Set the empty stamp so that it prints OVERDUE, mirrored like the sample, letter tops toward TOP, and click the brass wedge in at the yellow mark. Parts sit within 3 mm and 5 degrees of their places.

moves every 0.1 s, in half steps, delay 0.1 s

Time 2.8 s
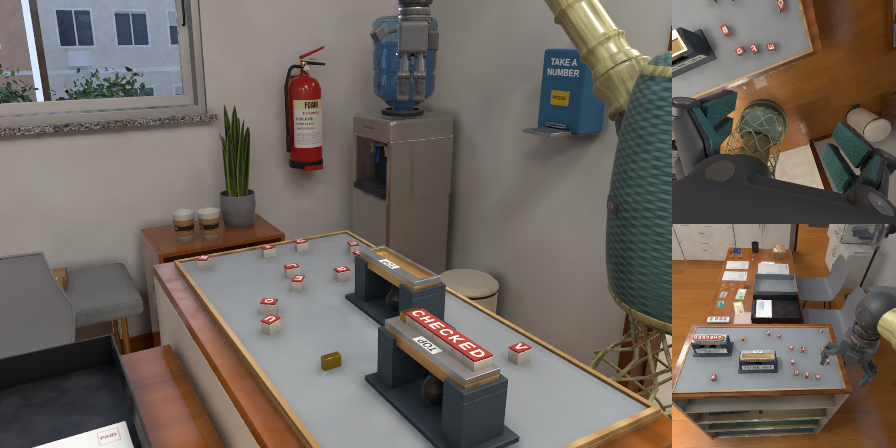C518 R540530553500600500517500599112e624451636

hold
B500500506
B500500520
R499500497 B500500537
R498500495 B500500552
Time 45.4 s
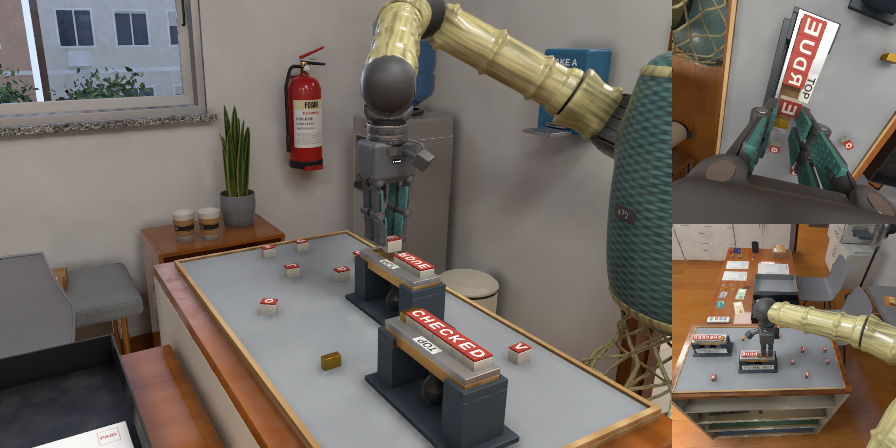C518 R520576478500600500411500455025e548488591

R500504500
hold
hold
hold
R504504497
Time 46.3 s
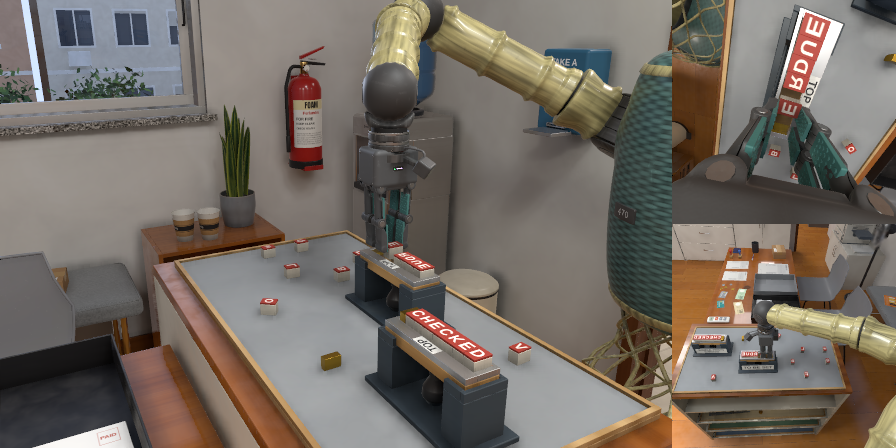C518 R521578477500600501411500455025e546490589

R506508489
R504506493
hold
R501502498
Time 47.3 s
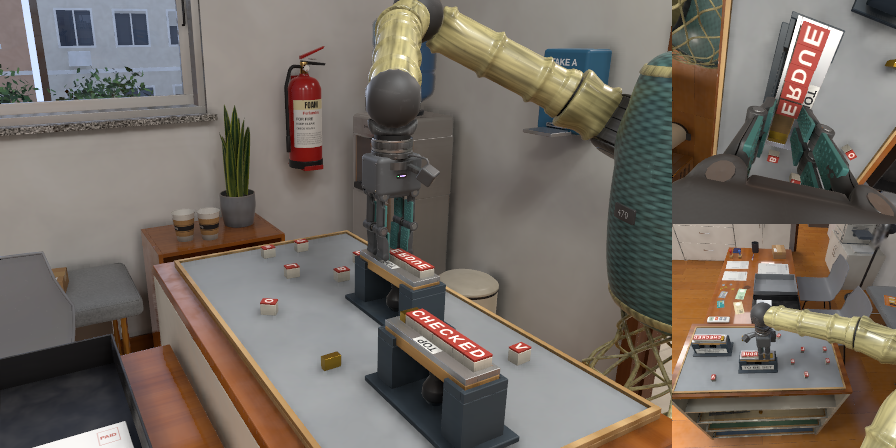C518 R522580475500600500411500455037e546490587

hold
R504488497
R509470491
R528462467e505480478
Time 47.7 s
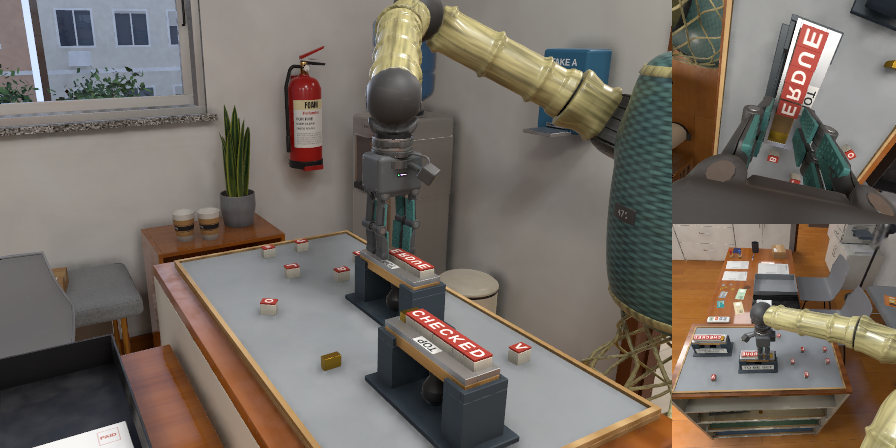C518 R522579474500600500411500455037e546490587

R556472435500498500500e501480446
R576488415500496500509e499480423
R583496406500496500500e500482412
R582506407500496500500e500488408
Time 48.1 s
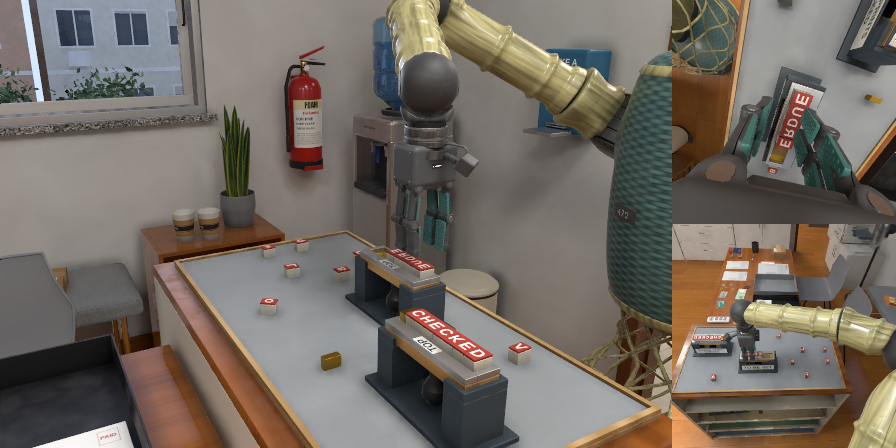C518 R537573457500600500412500453046e547484572

R580522411500496500500e500496405
R577538412500496500500e501504403
R576550413498496499500e499514402
R570554421498496499500e500518410
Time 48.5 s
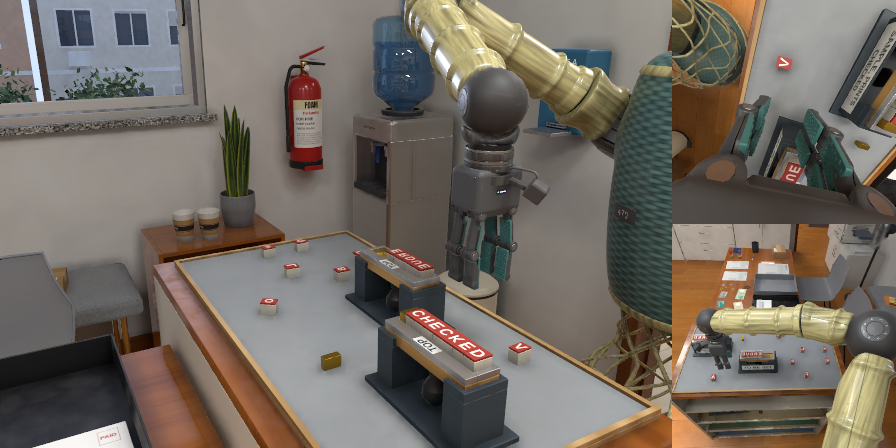C518 R554581438500600501413500450046e547485551

R563556431e502520413
R548550446498498499500
R528536467
R514522487
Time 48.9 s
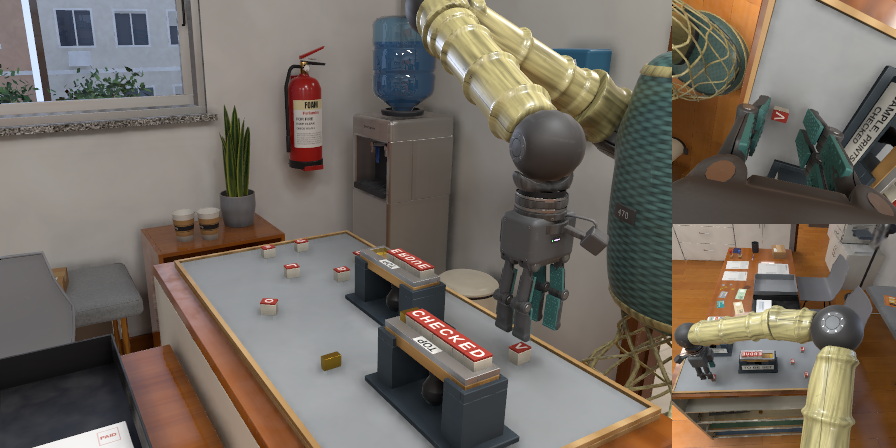C518 R565591426500600501414500449046e548488535

R503512499
R500508500
R500504500
hold
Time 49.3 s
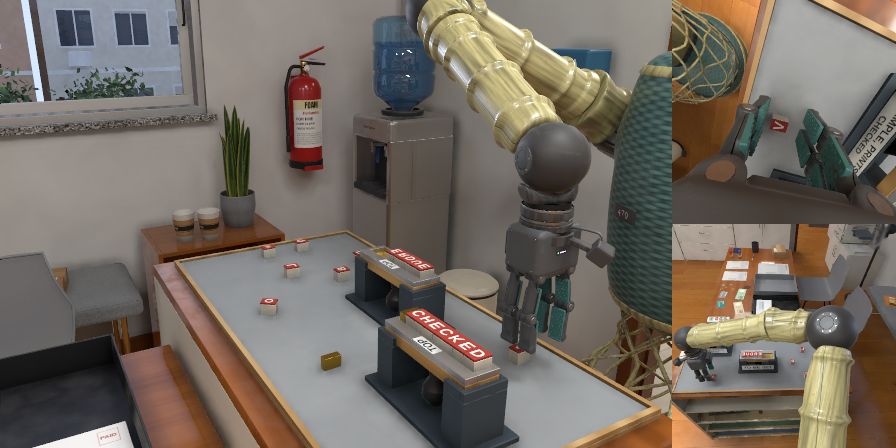C518 R565594426500600500414500449046e548489534

hold
R500500500
R500502500500498500491
R502514501
R503524504500500500500e493514496
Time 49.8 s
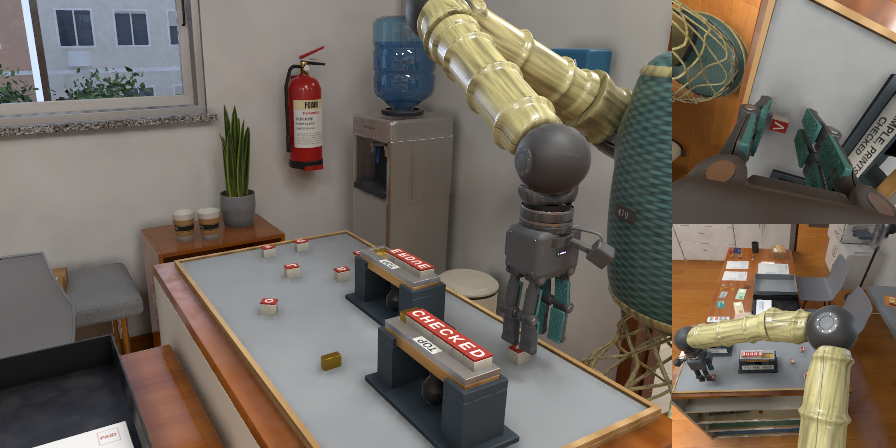C518 R565595426500600500414500448037e548489534

R501530503
R500528500
R500518500
R500508500
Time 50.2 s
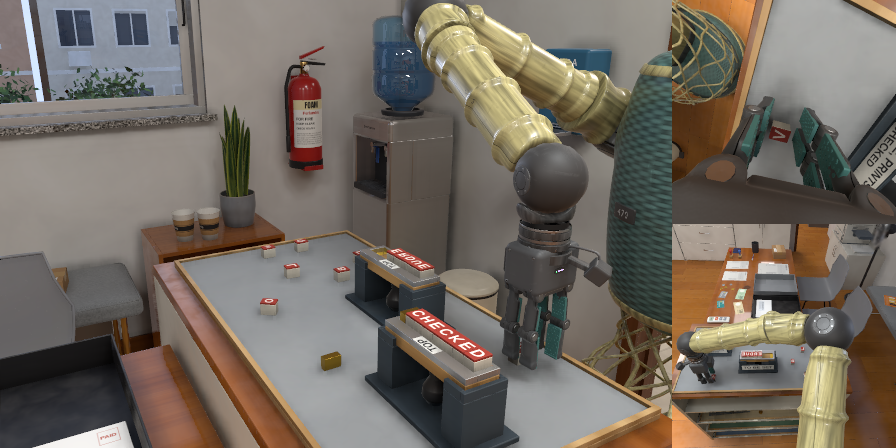C518 R565600426500600500414500449037e546492533

hold
hold
R500500500500500500463
hold
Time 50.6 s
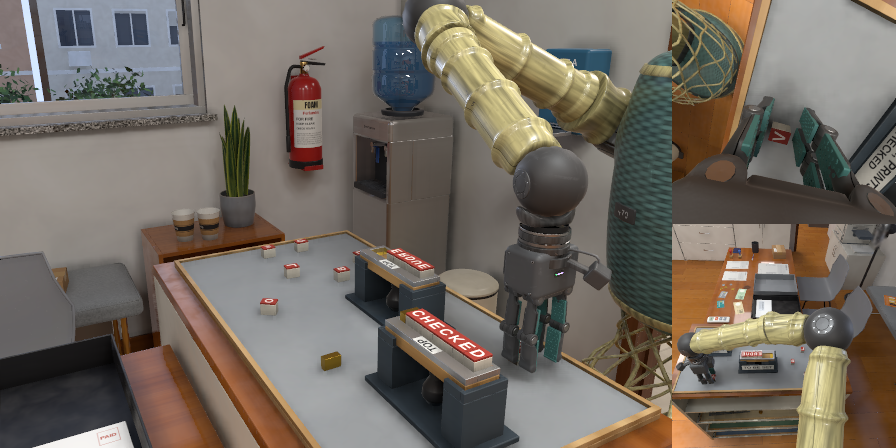C518 R565601426500600500414500449036e546492533

hold
hold
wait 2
R498478504500508500500
R493456510500520500500e509474522
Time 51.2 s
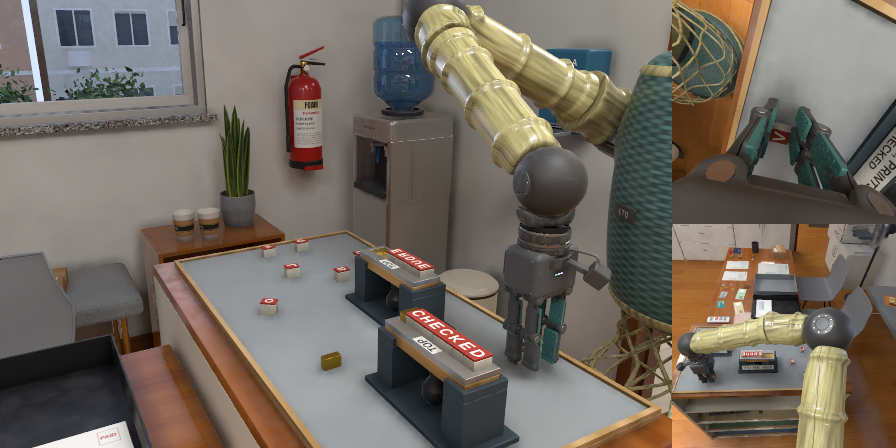C518 R565601426500600500414500449025e547491534

R477444526500544500500e514460539
R465444541500568500500e520446549
R457446548500580500500e525440551
R459452549500582500500e528442546
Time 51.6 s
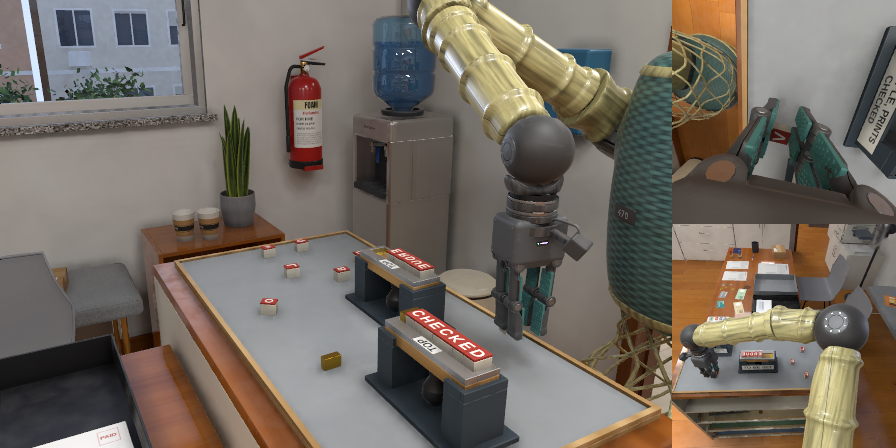C518 R559589433500600500401500486025e551480543

R460454547501582498500e532444542
R459456549503584499500e536444539
R459460549502582501500e536448535
R460464547502582501500e537448533
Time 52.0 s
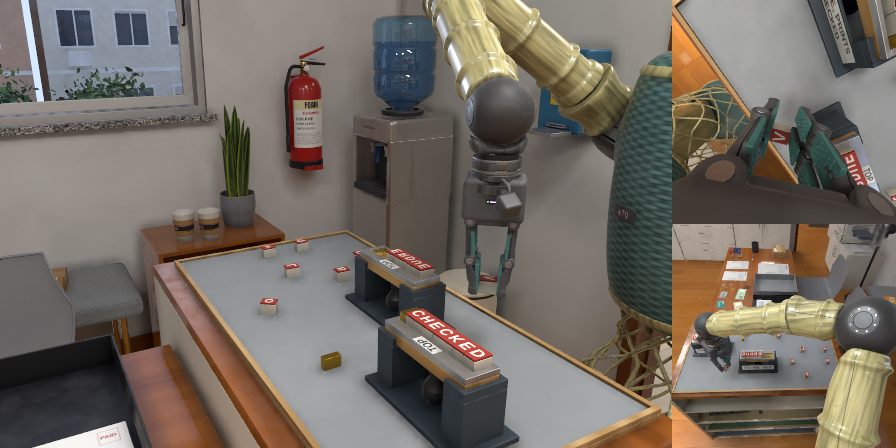C518 R552580442500600500408500540025e556471550

R460470547500582500500e538452527
R460476547500582500500e540456523
R459480549500582500500e538458518
R459486549502582501500e536462512
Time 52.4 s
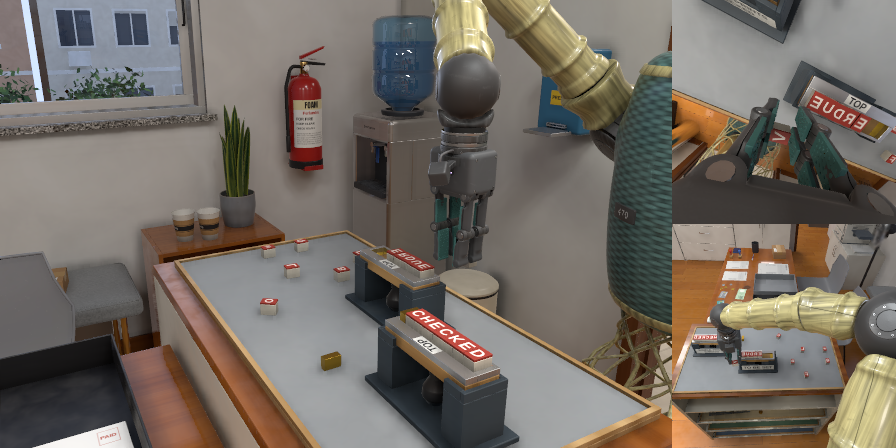C518 R542573454500600499456501590025e567459558

R459490549502582501500e537464506
R460494547502582501500e538466501
R460494547500582500500e535468498
R460494547500582500500e535470493
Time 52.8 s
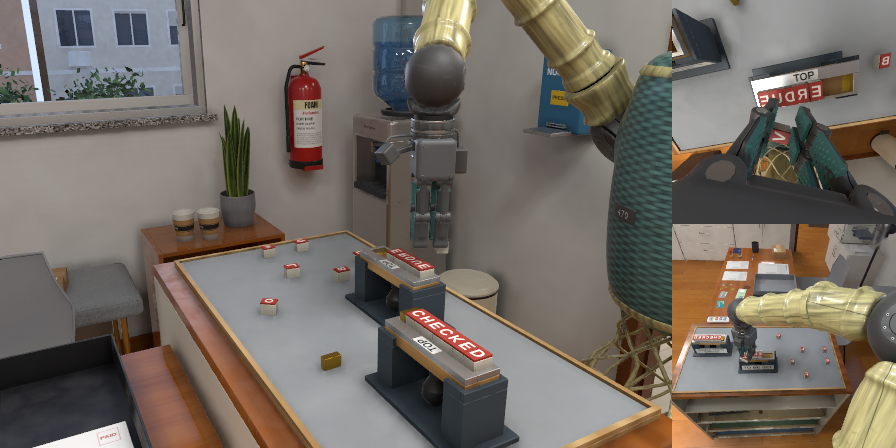C518 R533571464500600500517500599025e574451559

R460496547502582501500e535472489
R460498547502580501500e532476485
R462498543500576500500e529478483
R467500537500566500500e523482482
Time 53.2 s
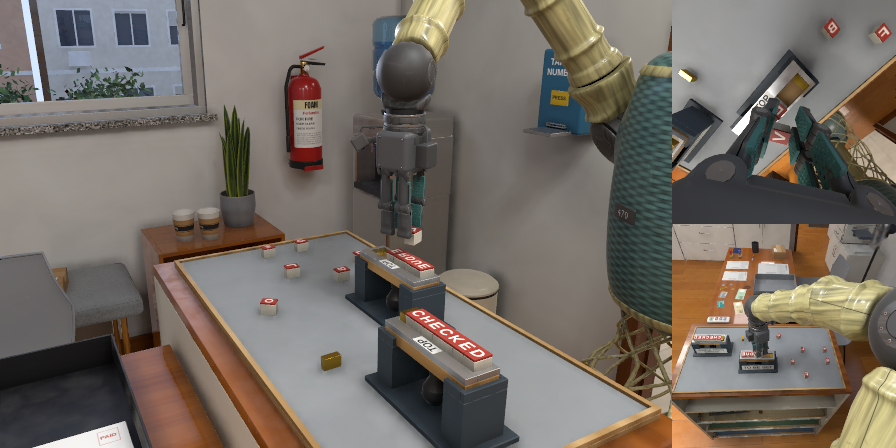C518 R524570475500600500571500570025e581446557

R477506526502546501500e515490483
R487512516502528501500e507498486
R495518506e499502488
R499522502e493504492
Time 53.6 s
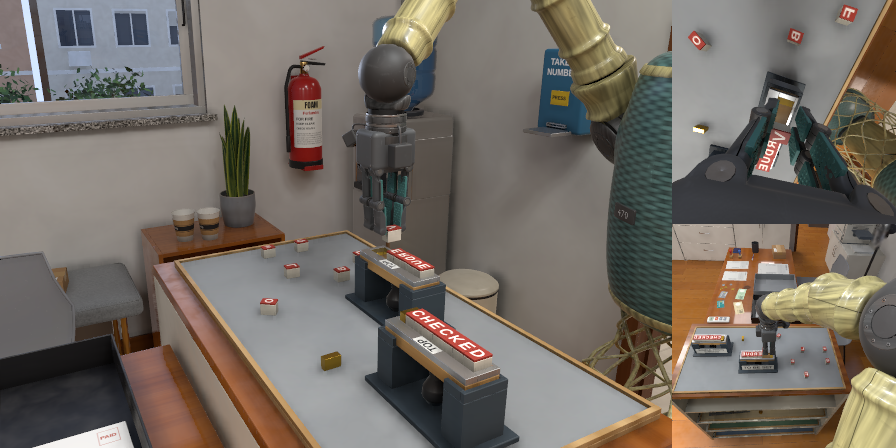C518 R520572480500600500589500545025e582445554

R501522498e492506494
R501516498500500500500e494506495
R500510500e496502498
R500506500e498502499
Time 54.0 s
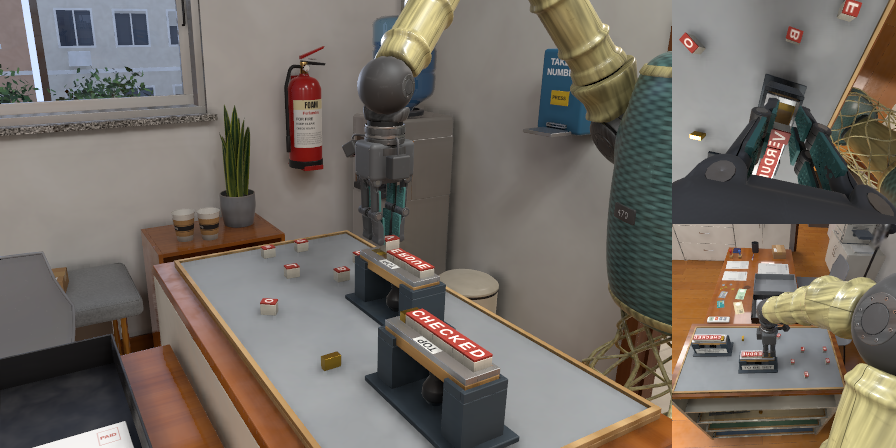C518 R520576480500600500589500545025e581446553

hold
hold
hold
R501502498
R501506498
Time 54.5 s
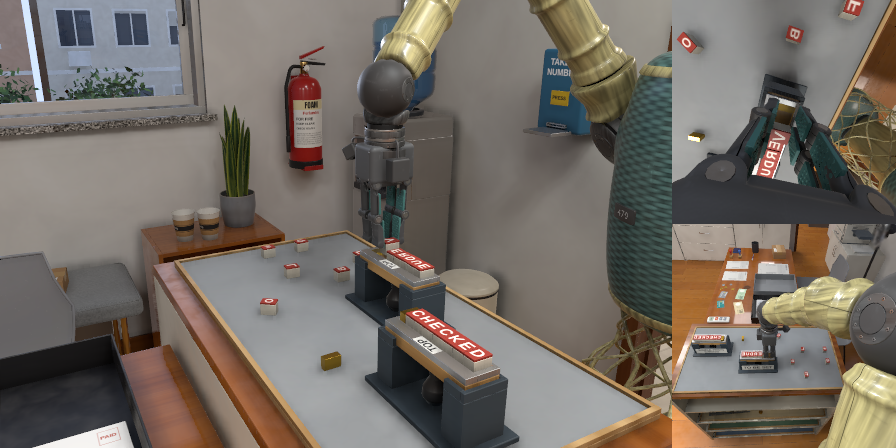C518 R520577480500600500589500545025e581446552

R502510496
R502510496
R502510496
R502510496
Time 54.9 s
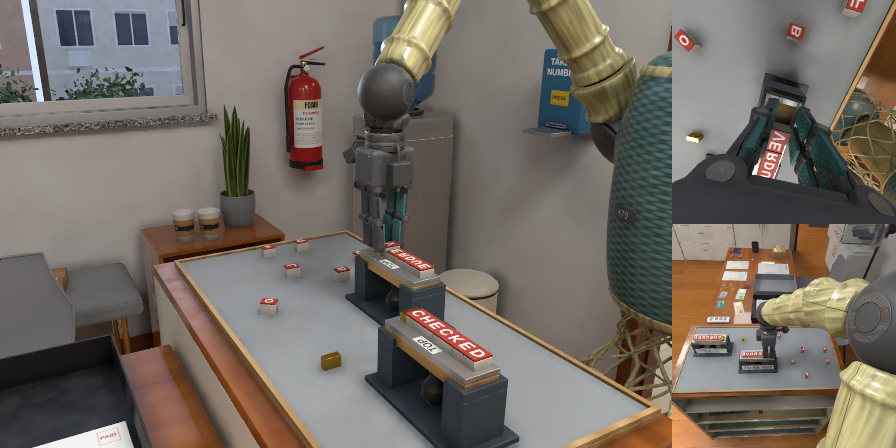C518 R520579479500600500589500545025e580447551

R502506496
R501504498499500502500
hold
hold
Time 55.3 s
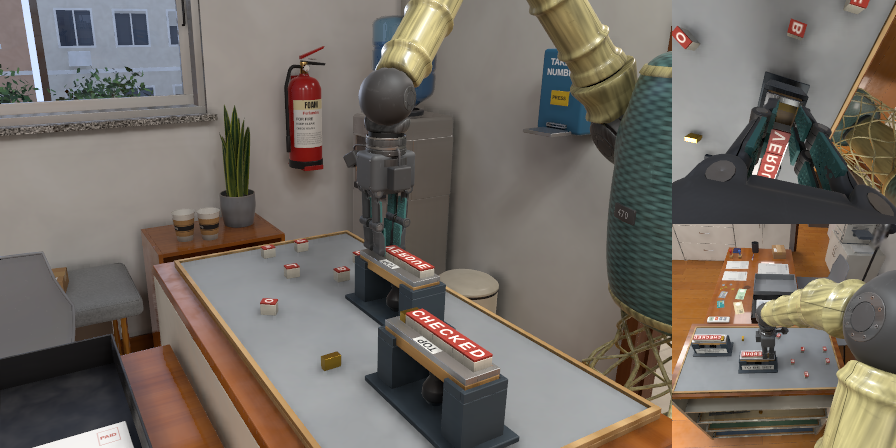C518 R520580479500600499589501545025e580447551

R501504498502500501512
hold
R500500500500500500500
hold
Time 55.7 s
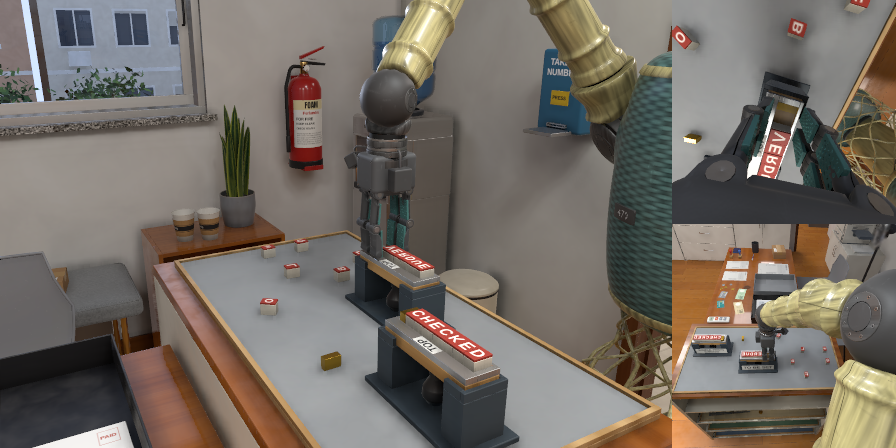C518 R520580478499600500589500545037e580447550

R500496500
R494482499500504500500
R481468497500508500500e503496506
R444474496500520500500e485510494
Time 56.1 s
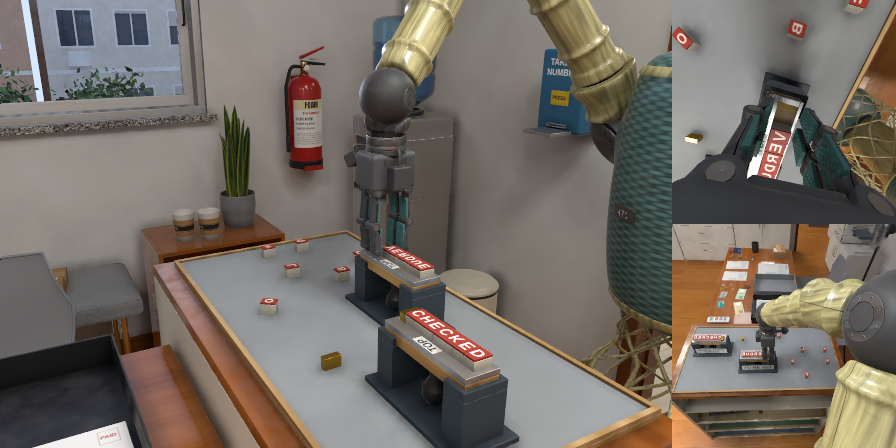C518 R519578478500600500590500543037e581447551

R408496495500534500509e466530474
R392520491500540500500e453544460
R395534490500540500500e449554455
R398540492499540502500e447560454
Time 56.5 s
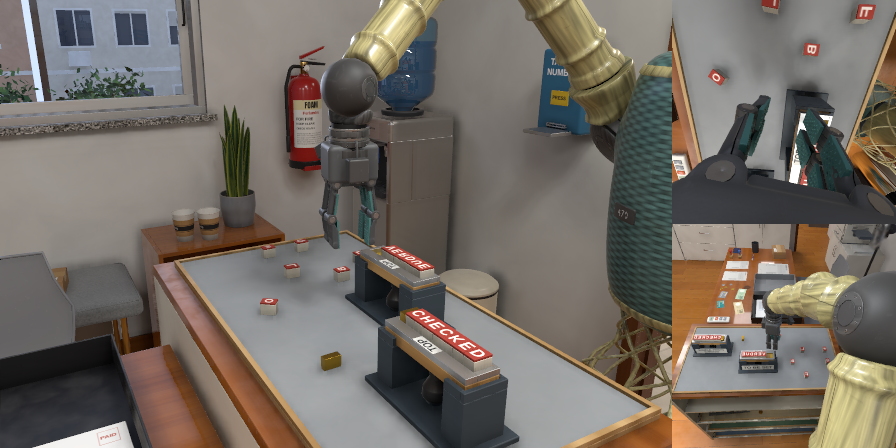C518 R500578477500600500598500520046e572455544

R399544495501540503500e448564457
R404546493501536503500
R418544493499530502500
R446536495499520502500
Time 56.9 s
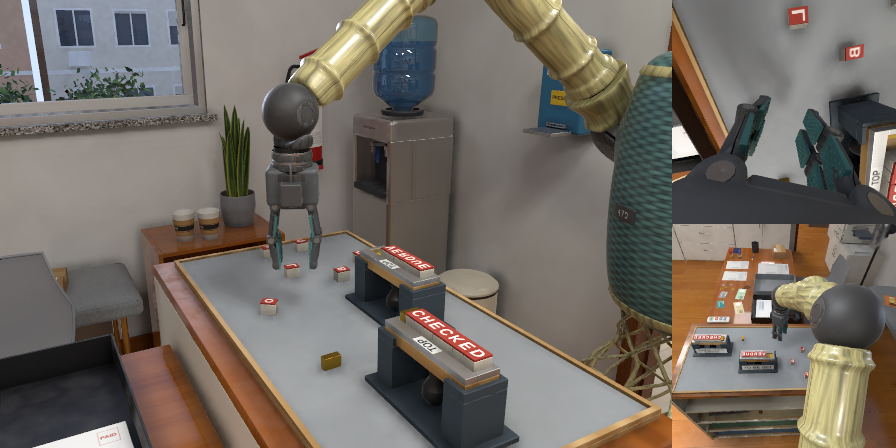C518 R481586476500600500600500495046e563466537

R473526500501512503500
R492516498
R498508499
R500506500
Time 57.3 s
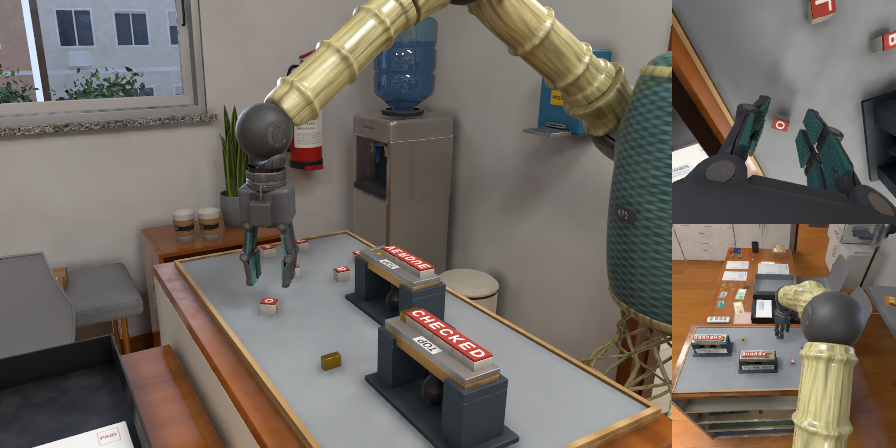C518 R473592475500600500599500484046e558473533

hold
hold
hold
R502514501498500499491
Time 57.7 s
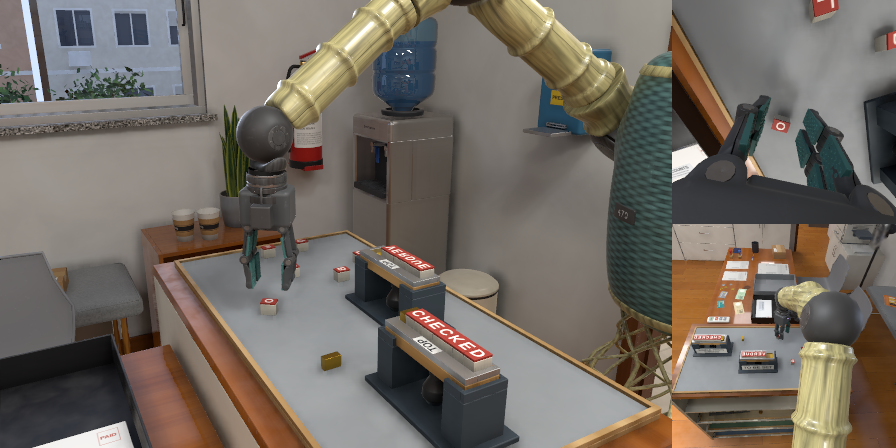C518 R473593475500600500599500484046e558473532

R502528501
R500534500
R501532498e489516499
R501522498e491512500
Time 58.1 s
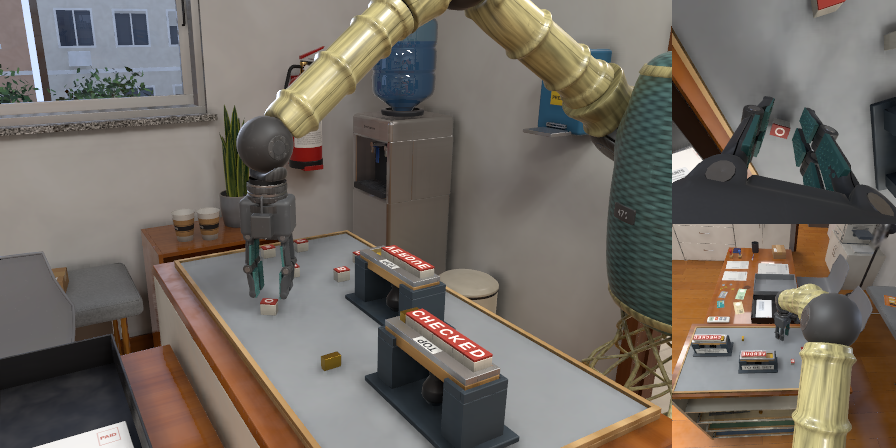C518 R473599475500600500599500484037e556477532

R500510500e496504500
hold
R502500501
R502500501500500500463
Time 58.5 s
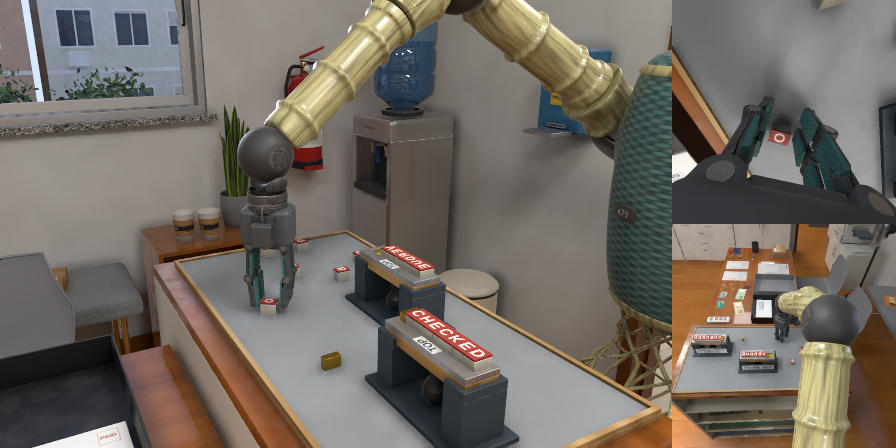C518 R473601475500600500599500484037e555477532

hold
hold
hold
hold
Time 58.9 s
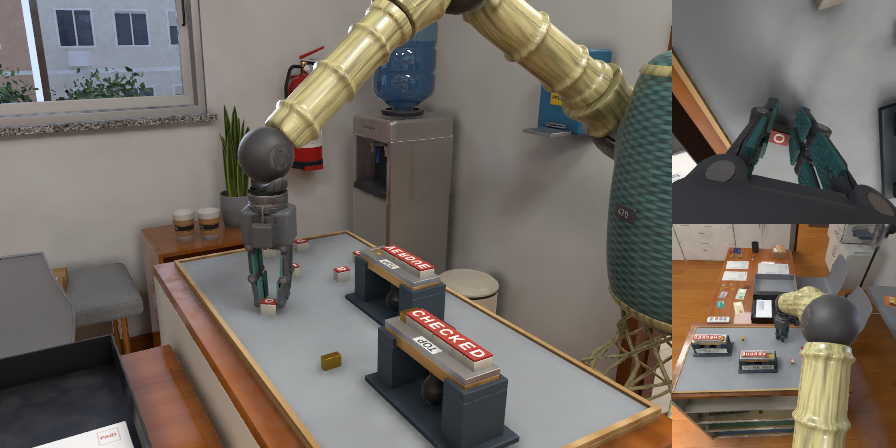C518 R473601476500600499599500484025e555477532

hold
R506478501
R516456504500494500500
R545438510500482500500
R576434515500470500500e548430543
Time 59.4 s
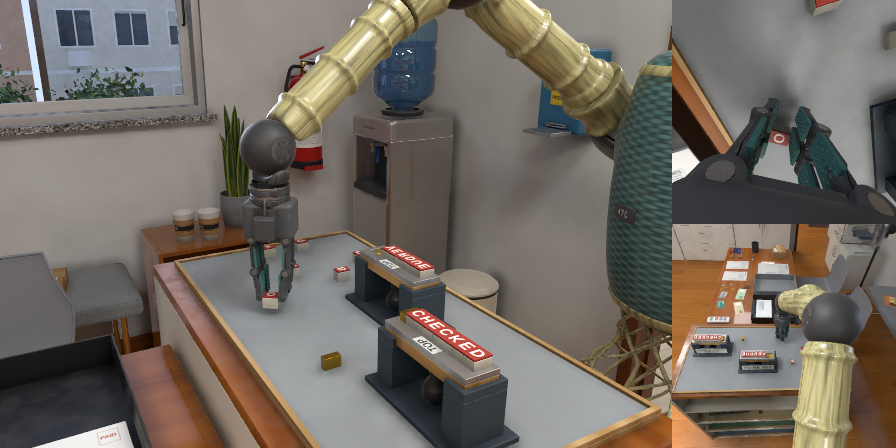C518 R475597476500600499599500486025e558474533

R592434518500464500500e554424553
R598438519501460498500e555428555
R598442519501460498500e555434555
R598444519501460498500e555440558
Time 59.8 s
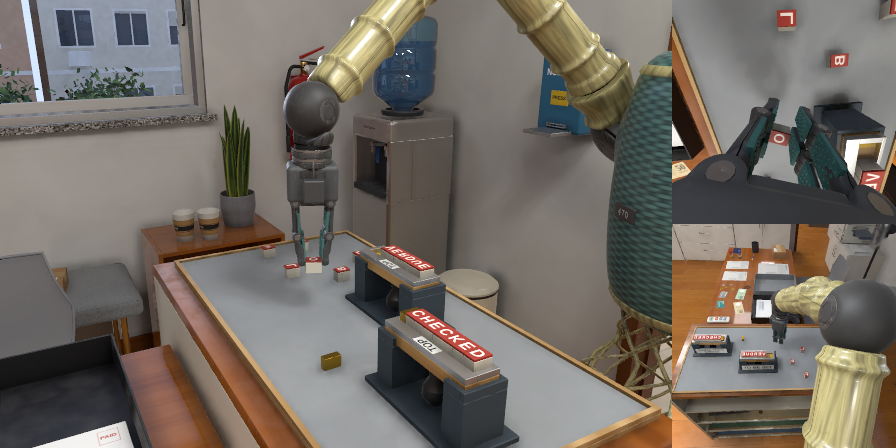C518 R493583480499600499599501512025e569458543

R594446519501462498500e552450556
R586456517501466498500e546460551
R560478511501476498500
R533498506502486496500
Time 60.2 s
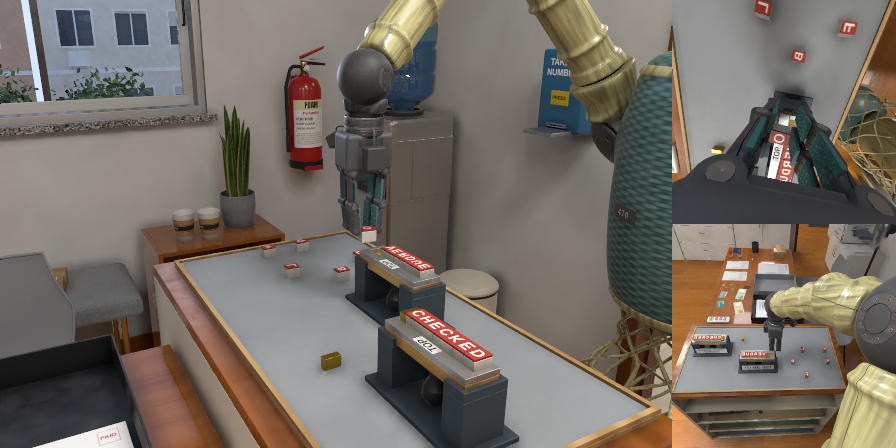C518 R515571484498600500591502541025e583445556

R512514502
R503522499
R500522500
R500516500
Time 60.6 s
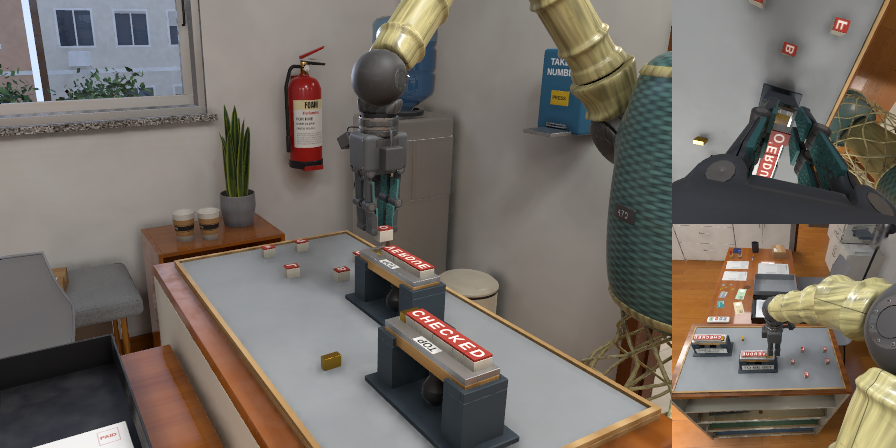C518 R517574484500600500590500544025e582445556

R500510500
hold
R501502498
hold
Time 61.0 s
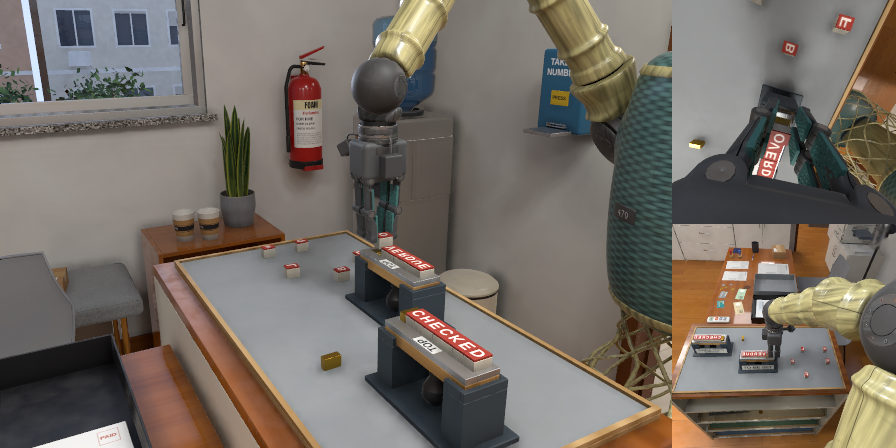C518 R517576485500600500590500544025e581446555

hold
hold
R500504500
R501508498497498501500
R503512495
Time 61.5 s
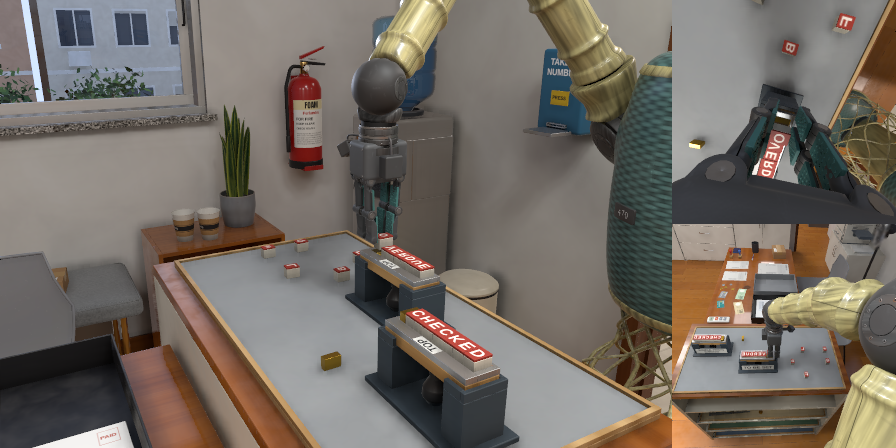C518 R517577484500600500590500544025e581446555

R503512495500500500500
R503510495
R503510495
R502506496
